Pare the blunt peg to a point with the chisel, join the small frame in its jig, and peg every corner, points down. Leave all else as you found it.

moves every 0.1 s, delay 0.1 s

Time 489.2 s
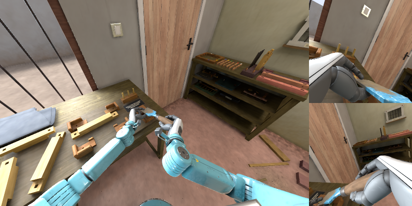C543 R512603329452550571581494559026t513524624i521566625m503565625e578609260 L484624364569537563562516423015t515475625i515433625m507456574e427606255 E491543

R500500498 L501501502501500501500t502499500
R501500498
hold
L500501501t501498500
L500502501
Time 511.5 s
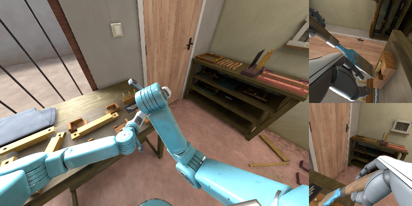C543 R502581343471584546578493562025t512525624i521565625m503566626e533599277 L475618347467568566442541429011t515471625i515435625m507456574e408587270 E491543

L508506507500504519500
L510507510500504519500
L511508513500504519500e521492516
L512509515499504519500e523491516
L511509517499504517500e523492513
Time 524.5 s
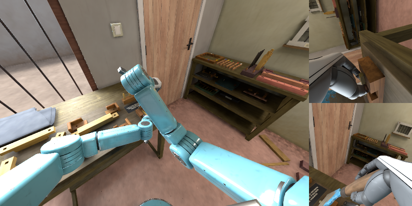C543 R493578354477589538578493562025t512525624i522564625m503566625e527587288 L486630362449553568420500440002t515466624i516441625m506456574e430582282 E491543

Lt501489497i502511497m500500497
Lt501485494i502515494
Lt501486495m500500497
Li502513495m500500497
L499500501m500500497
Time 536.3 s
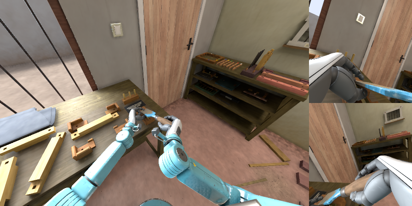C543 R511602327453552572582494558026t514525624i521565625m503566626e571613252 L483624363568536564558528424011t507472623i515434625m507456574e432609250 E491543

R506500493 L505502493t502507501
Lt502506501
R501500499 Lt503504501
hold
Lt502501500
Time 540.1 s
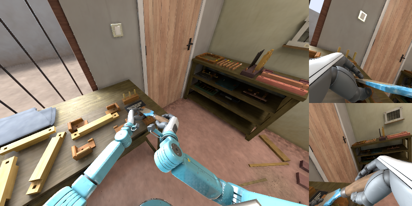C543 R508602331455553572582494557025t512524624i521564625m503566626e567613255 L481626365569535563558525423013t515473624i515435625m507456574e432608251 E491543

R504500495 L502498499t491501499i500508497
R506500492501500501500 L503500497500500501500t495502500i500503499
R507499491 L504501494t498503500i499499500
R507499491 L506502491501500501500t500504501i498495502
R508499490 L506502490t502505501i498493502
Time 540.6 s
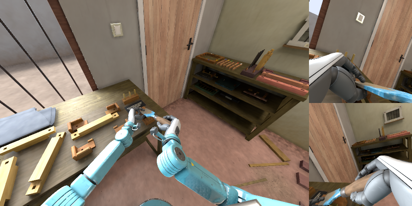C543 R510602328454552572582494557026t513524624i521564625m503566626e570613252 L483624364568536564557527423005t506471623i517446622m507456574e431608251 E491543

R507499490 L507502490t503505501i497492502
R507499491499500499500e508499497 L507501491t503505501i498492502
R505500493 L505501493t503503501i499493501
Rt502522494 Lt504501501
R501500499 L501500499t504499500
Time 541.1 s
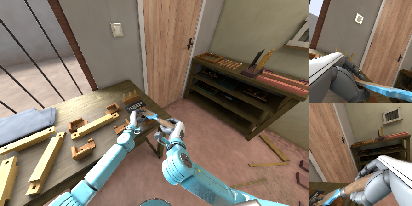C543 R513602324454552572582494557026t513524624i521564625m503566626e573613249 L486625360568536564557528423016t511476624i515435625m507456574e432610247 E491543

Lt503498500
hold
L500501500
R498500501 L499506499499500499500
R497500502 L499512498498500499500e500501499
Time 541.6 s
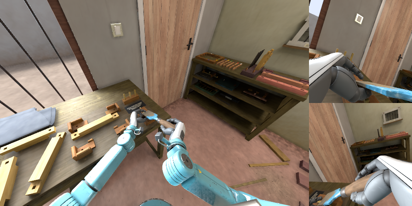C543 R514602324454552572582494557026t512524624i521564625m503566626e574613249 L486625359568536564557528423015t515475625i515433625m507456574e433610247 E491543

R497500504 L499515497497500498500
R496501505 L498517497496500498500
R495502506 L497517499
R494502508 L496516502t497503500i499504500
R494502510 L495515504t495503500i498506500
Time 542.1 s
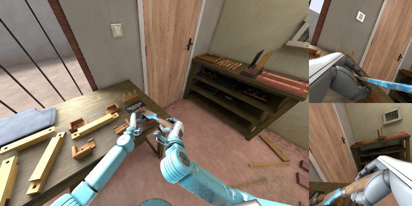C543 R512602325454552572582494557025t512524624i521564625m503566626e572614251 L485627360570535563558525422015t519472624i517427626m507456574e433610248 E491543

R493502510 L494514505t494503500i499507499
R492503510 L494514505t493503500i498508499
R491504512500500500500 L494515506t492502500i498508499
R490504514t506522494 L493515507t491500500
R492503512 L495515505t490500500i498509498
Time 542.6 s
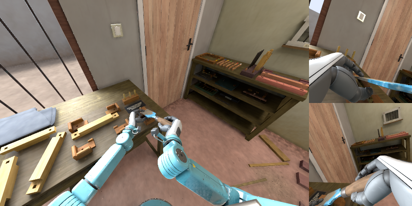C543 R510602328455552572582494556025t511524624i521564625m503566626e570614252 L483627362570534563558525422018t519475624i517428627m507456574e433610249 E491543

R494502509 L496515503i498511498
R494501509 L496515502t489501499i498513497
R494502509 L496515502t488501499i498513497
Li498514497
Lt488501500
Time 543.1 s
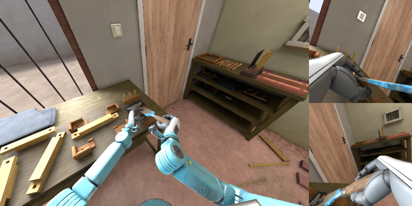C543 R509601330455552572582494556025t512524624i521564625m503566626e567614254 L482627364570534563558525422016t517474624i516429626m507456574e433609251 E491543

Li499514497
hold
Lt489502499i500514496
Li500515496
Lt487504499
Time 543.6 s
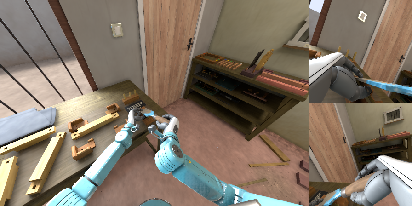C543 R509602330454553572582494557025t512524624i521564625m503566626e567614254 L482627364570534563558525423015t518472624i514428626m507456574e433609250 E491543

Li501517496
R499501502 L501510498498500502500t485504499i501518495
R500501501 L502505499499501503500
R501501500 L503500500500501503500t485504499i502518495
R502500499 L502497500500500503500t486504499
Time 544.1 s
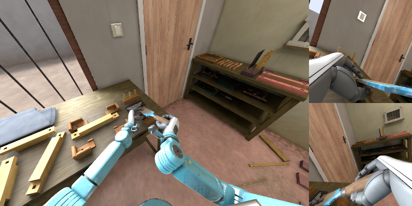C543 R509602330454553572582494557026t512524624i521564625m503566626e567614254 L482626364569535563558526422013t515474624i515434625m507456574e432609251 E491543

R504500496501500501500 L502497499500500502500
R506499493e510499496 L501499498t492503499i500505498
R507499491 L502500495500500501500t495502499i499500500
R506499491 L504501493t497502500i498496502
R506499491 L505502492501500501500t500503501i498493503
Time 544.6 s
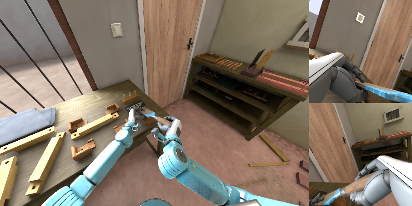C543 R511602327454551572582494557026t513524624i521564625m503566626e571613252 L483624363569536563557527423008t507474623i517445622m507456574e431608251 E491543

R506499492 L506502491t501503501i498490503e501503494
R506500493 L506502491t503504501i499491502
R505500493t502522494 L505502492t503504501
R502499496500501499500 L503506494t503503501
R499499501 L501511496498500499500t503502501
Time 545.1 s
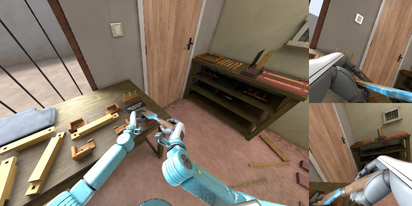C543 R514602323454552572582494557026t513524624i521564625m503566626e574613248 L486625359568536564557528423016t511476624i515433625m507456574e431610248 E491543

R497500505500500500500 L499516498497500498500t502501501
R496501506 L498518498496500498500
R495502507 L497517500496500499500
R494502509 L496516502t496505500
R493502510 L495515504i498504499
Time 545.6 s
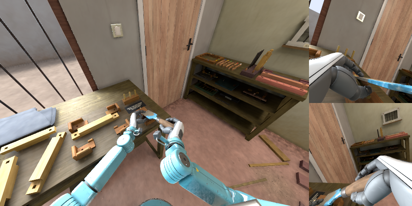C543 R513602325455552572582493556025t512524624i521564625m503566626e572614250 L485627360570535563558525422014t518472625i517429626m507456574e432610248 E491543

R493502511 L495515505t494506500i498506499
R493503509 L495515505t493504500i498508499
R492503511e496499509 L494515506t492503500i498508499
R491504513t505522494 L493515507t491501500
R490505514 L493516507t490500499i497506498
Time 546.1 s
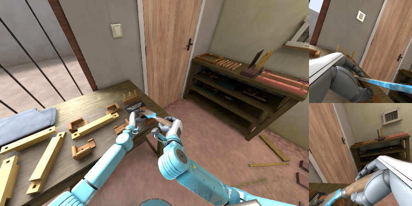C543 R511601328455552572582493556025t511524624i521564625m503566626e570614253 L483627362570534563557525422019t519477625i517429626m507456574e432610249 E491543

R493502511 L495515504t490500499i498509498
R495501508 L496515502t489500499i498512497
R496501506 Lt487501500i498514498
L498514500i498514497
Lt486502500i499515497
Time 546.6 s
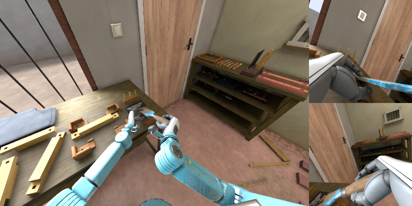C543 R509602330454552572582493557025t511524624i521564625m503566626e568613254 L482627364570534563558524422017t519473624i514426626m507456574e433609250 E491543

Lt485502499i500517496
Lt485502499i501517496
R499501502 L500512499t484502499i501518496
R500501501 L500507500499500502500i502519496
R500501500 L501502501500500503500t483502499i502519496
R500501499 L501498501501500503500t484501498i502518495
